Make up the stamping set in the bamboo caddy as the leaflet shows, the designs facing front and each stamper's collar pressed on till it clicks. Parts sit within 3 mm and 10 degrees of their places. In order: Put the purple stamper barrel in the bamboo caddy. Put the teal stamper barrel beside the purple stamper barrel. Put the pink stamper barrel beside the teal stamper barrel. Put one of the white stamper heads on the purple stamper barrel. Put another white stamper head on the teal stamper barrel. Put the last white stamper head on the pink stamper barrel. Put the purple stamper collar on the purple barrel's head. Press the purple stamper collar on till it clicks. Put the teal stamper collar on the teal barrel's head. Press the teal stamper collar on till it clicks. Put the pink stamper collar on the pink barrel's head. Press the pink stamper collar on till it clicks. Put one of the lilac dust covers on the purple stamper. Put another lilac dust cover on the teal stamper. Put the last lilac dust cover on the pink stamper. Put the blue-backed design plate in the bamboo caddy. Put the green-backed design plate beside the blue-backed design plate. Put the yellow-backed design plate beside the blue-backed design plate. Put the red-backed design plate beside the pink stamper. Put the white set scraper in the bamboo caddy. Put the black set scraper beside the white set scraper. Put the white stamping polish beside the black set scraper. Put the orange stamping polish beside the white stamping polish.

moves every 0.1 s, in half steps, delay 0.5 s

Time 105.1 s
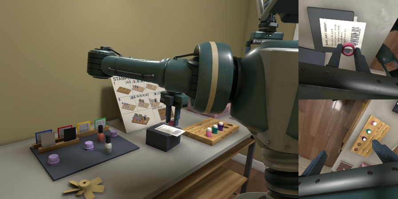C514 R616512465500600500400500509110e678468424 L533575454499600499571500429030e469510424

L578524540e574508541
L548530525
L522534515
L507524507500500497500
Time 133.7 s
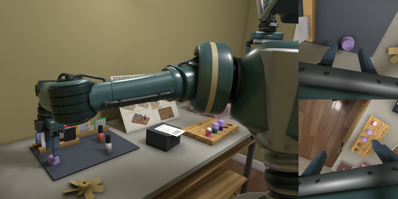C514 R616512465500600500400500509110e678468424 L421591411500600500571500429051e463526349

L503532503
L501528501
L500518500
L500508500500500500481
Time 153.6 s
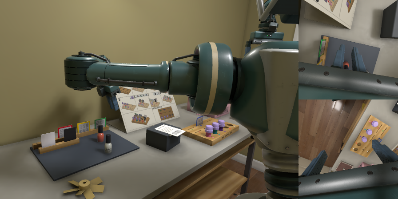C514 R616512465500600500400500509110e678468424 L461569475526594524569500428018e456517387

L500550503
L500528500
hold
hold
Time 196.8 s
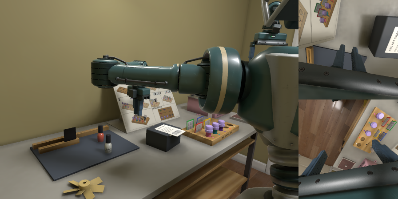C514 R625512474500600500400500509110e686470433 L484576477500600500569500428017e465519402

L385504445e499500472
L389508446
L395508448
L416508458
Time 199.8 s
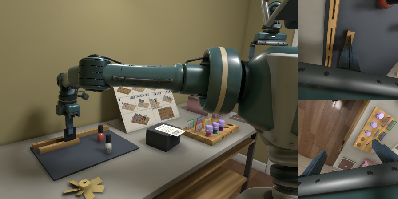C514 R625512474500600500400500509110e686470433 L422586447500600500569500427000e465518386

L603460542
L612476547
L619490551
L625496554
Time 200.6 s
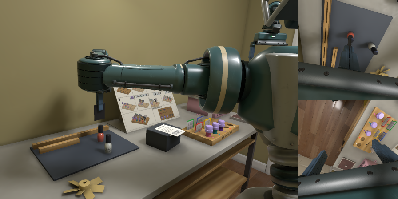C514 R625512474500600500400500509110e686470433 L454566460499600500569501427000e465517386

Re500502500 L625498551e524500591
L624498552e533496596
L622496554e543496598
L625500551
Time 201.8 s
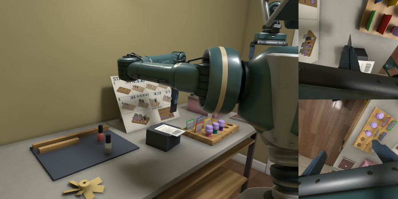C514 R625512474500600500400500509110e686470433 L540565497500600500570500429000e489518447

L616532551501500499500
L603542544
L588548538500500500500
L560550526
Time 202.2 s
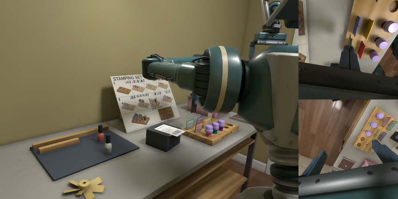C514 R625512474500600500400500509110e686470433 L568568508500600500571500429000e513518462

L532546516
L509530508
L500512503
hold
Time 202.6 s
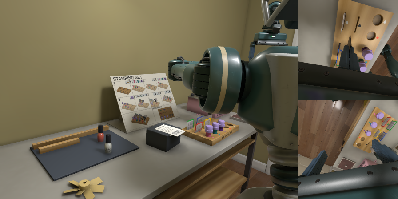C514 R625512474500600500400500509110e686470433 L592575518500600500571500429000e540521467

hold
hold
L500502500
L500506500
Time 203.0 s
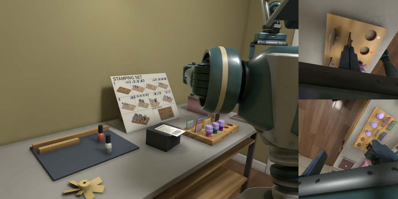C514 R625512474500600500400500509110e686470433 L599583521500600500571500429000e547525467

L500508500
L500510500
L500512500
L500512500
L500512500
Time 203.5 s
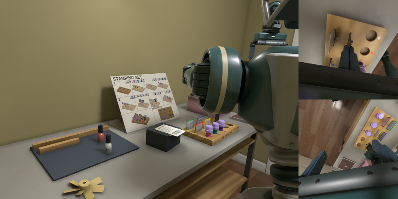C514 R625512474500600500400500509110e686470433 L599583521500600500571500429000e547525467

L500512500
L500510500
L500510500
L500512500
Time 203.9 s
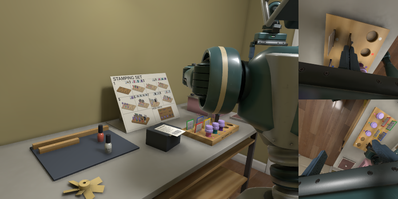C514 R625512474500600500400500509110e686470433 L599586521500600500571500429000e547526467

L500510500
L500506500
hold
hold
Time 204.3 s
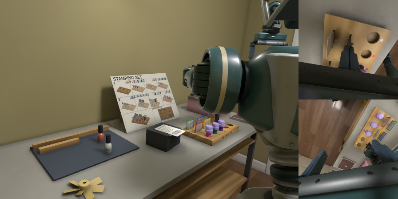C514 R625512474500600500400500509110e686470433 L599588521500600500571500429000e547527467

L500500500
hold
hold
hold
L500500500500500500513
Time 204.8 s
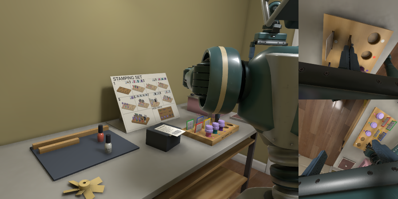C514 R625512474500600500400500509110e686470433 L599589521500600500571500429000e547528467

hold
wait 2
L500498500
L496480499
L490458496
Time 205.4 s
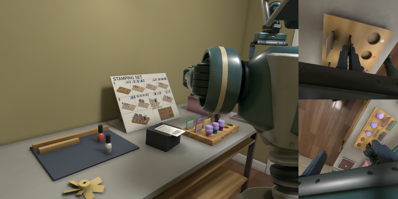C514 R625512474500600500400500509110e686470433 L599589521500600500571500429013e547528467

L474450484
L455454472500500500522
L429470456
L409486442
L394494432
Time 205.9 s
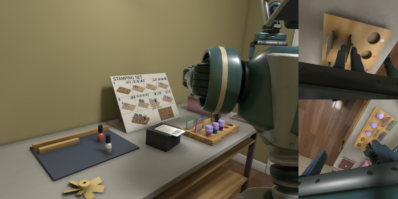C514 R625512474500600500400500509110e686470433 L598586521500600500571500429013e545525467

L390496427
L387496428
L386496426500500500500
L386498426
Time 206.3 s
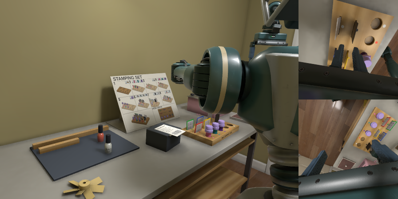C514 R625512474500600500400500509110e686470433 L586578513500600500571501429031e523523465

L387498428
L386498426
L386498426
L384500428
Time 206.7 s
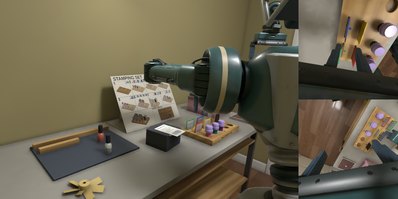C514 R625512474500600500400500509110e686470433 L562577497500600501571500429035e496522452

L386502429
L386502426
L384500425499500501500
L386502426
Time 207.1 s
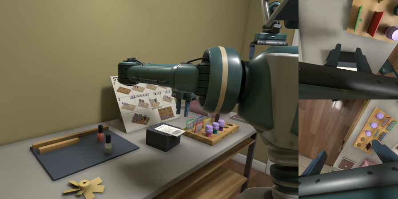C514 R625512474500600500400500509110e686470433 L537576481500600501571500429035e476521430

L386504426e494488371
L387504428e507492381
L386504426e516492386
L390506430499500501500e521490404
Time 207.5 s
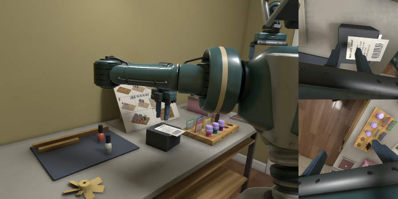C514 R625512474500600500400500509110e686470433 L512576465501600501571500429035e465518400

L397506434e523492423
L417506445e519494447
L444508464e513496466
L470506480
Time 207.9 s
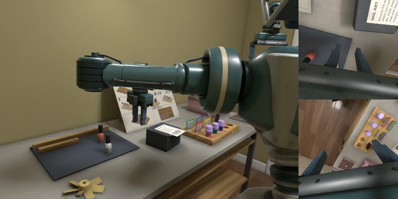C514 R625512474500600500400500509110e686470433 L490577450501600501571500429035e465516379

L490502493
hold
hold
hold
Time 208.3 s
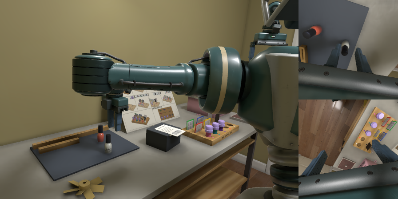C514 R625512474500600500400500509110e686470433 L467578435501600500571500429035e471515360

L501522501
L501542501
L500546503
L499540501
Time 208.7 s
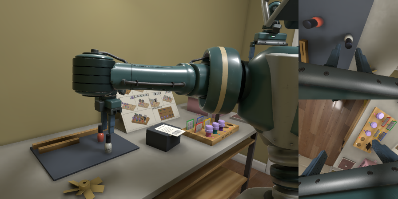C514 R625512474500600500400500509110e686470433 L464579434500600500571500429035e471514359

L500526500
L500510500500500500479
hold
hold
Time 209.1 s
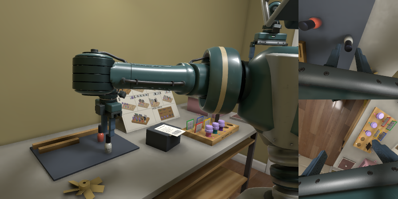C514 R625512474500600500400500509110e686470433 L464585434500600500571500429035e470514361

hold
L501496501
L506478503e501504496
L513460507e501508496
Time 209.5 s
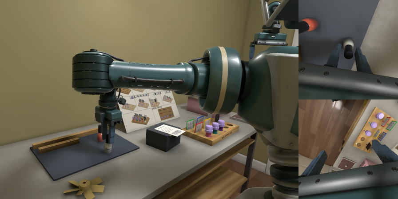C514 R625512474500600500400500509110e686470433 L464589434500600500571500429025e470514361

L533454517
L558454529
L581452542
L597450552
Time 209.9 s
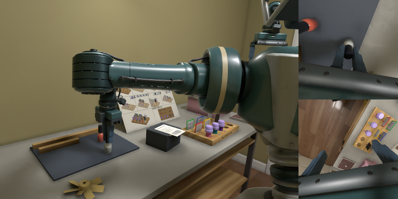C514 R625512474500600500400500509110e686470433 L465589434500600500571500429019e470515361

L602448557
L605448557
L604454556
L602464554
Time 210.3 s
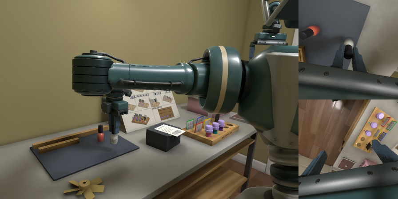C514 R625512474500600500400500509110e686469433 L474578439500600500571500429019e468515366

L607480556
L613492561
L614500563501498499500
Re500502500 L614500563e547502629
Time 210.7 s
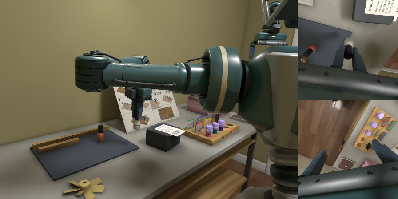C514 R625512474500600500400500509110e686469433 L494568450500600500571500429019e465516380

L615500561501500499500
L617500562
L615506561
L614508560
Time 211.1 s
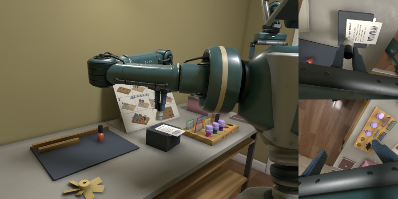C514 R625512474500600500400500509110e686469433 L517563462499600499571500429019e467518408

L614508560
L615506561e602496576
L614506563
L614508563
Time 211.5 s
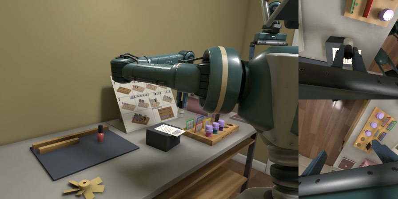C514 R625512474500600500400500509110e686470433 L546563478500600500571500430019e485519442

L613508561
L608512560
L605526560
L601542556
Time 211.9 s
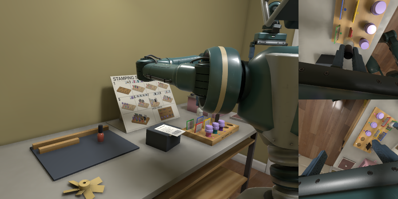C514 R625512474500600500400500509110e686470433 L568565490499600500571500430019e501519456

L588550549
L571550541500500497500
L545550528
L520544516
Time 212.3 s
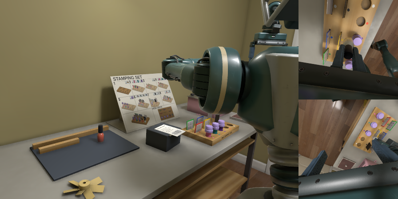C514 R625512474500600500400500509110e686470433 L595567505499600500571500430019e535519467

L506528508
hold
L497502500
hold
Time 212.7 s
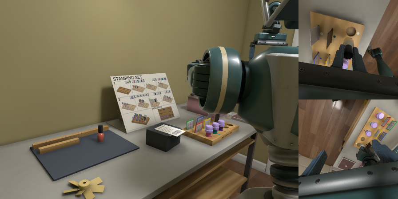C514 R625512474500600500400500509110e686470433 L612576514500600500571500430019e554522467

hold
hold
L500502500
L497506500
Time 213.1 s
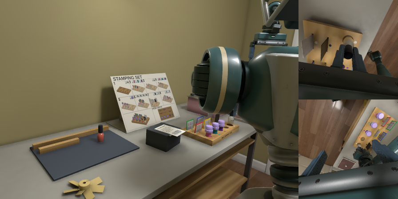C514 R625512474500600500400500509110e686470433 L615582516500600500571500430019e559525465

L497510500
L499510499
L500510500
L500510500
L500512500
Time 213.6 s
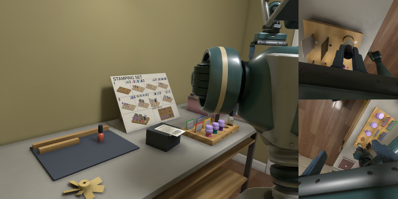C514 R625512474500600500400500509110e686470433 L615582516500600500571500430019e559525465

L500512500
L500512500
L500510500
L500510500
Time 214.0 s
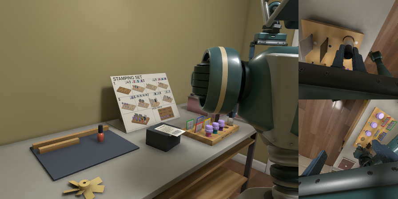C514 R625512474500600500400500509110e686470433 L615585515500600500571500430019e558526465

L500508500
L500504500
hold
hold
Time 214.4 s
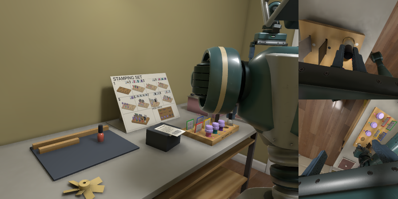C514 R625512474500600500400500509110e686470433 L615588515500600500571500430019e559528465

L500500500
hold
hold
hold
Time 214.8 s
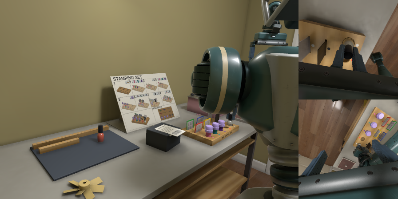C514 R625512474500600500400500509110e686470433 L615588515500600500571500430019e559528465

L500500500500500500510
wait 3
L500494500
L500474500
L496454499
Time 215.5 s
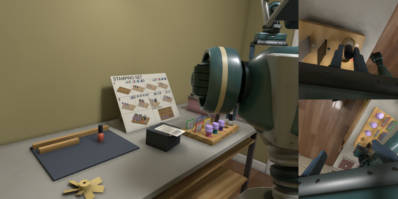C514 R625512474500600500400500509110e686470433 L615589516500600500571500430029e559528465

L488450495
L473458491500500500507
L447476483
L423488474
L400496464
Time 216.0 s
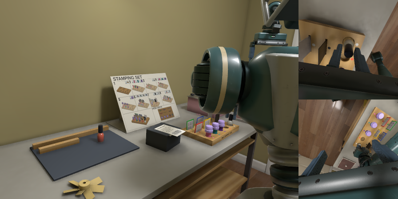C514 R625512474500600500400500509110e686470433 L615585515500600500571500430029e558525466

L385500459
L378500458
L378500458499500501500
L378500458
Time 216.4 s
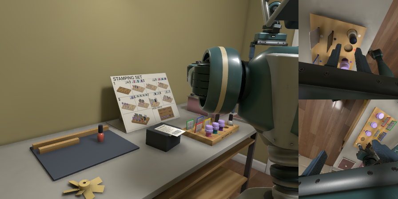C514 R625512474500600500400500509110e686470433 L606577512500600500571500430036e542523467

L377500456
L377500456
L375500458
L378500458
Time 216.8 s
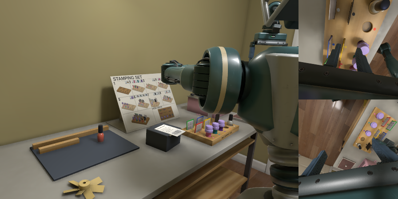C514 R625512474500600500400500509110e686470433 L584577505501600500571500430036e520524464

L378500458
L381500457
L377500456500500503500
L378500458
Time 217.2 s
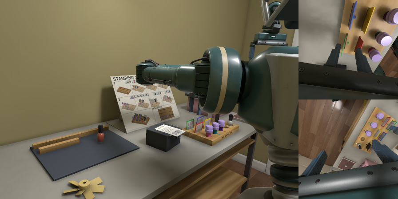C514 R625512474500600500400500509110e686470433 L554576494500600500571500430036e490524447

L380500459
L378502458
L377502456
L380502456
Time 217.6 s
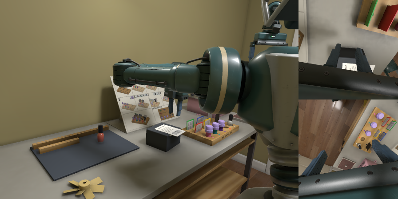C514 R625512474500600500400500509110e686470433 L527576484500600500571500430036e474522426

L380502456
L380504459
L380504459e497494442
L387504460e500500453
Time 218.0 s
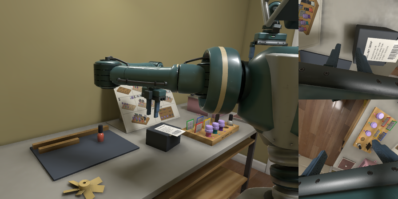C514 R625512474500600500400500509110e686470433 L500576474500600500571500430036e466519404

L400506464e502498466
L424508473e501498482
L448508482
L476506491
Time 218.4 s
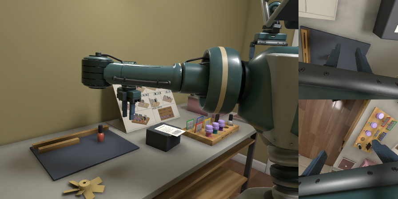C514 R625512474500600500400500509110e686470433 L473577465500600500571500430036e465516388

hold
hold
hold
hold
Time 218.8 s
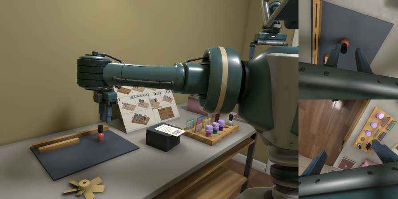C514 R625512474500600500400500509110e686470433 L455578458500600500571500430036e465516383

hold
L501500501
hold
hold
L500520500
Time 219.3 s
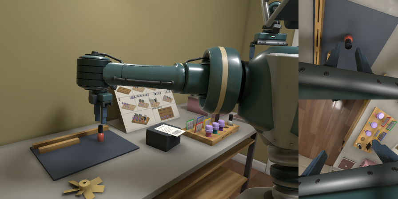C514 R625512474500600500400500509110e686470433 L452579457500600500571500430036e465516383

L500540500
L499546501
L499542499
L500526500
L500510500500502500479
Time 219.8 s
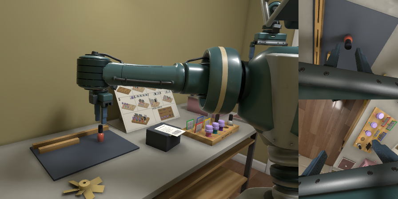C514 R625512474500600500400500509110e686470433 L452581457500600500571500430036e465516383

hold
hold
L500500500
hold
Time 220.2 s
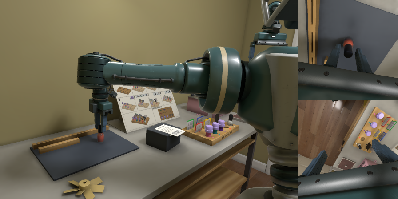C514 R625512474500600500400500509110e686470433 L452589457500600500571500430036e465516385

hold
L501496501500500500495
L504480501
L513460504
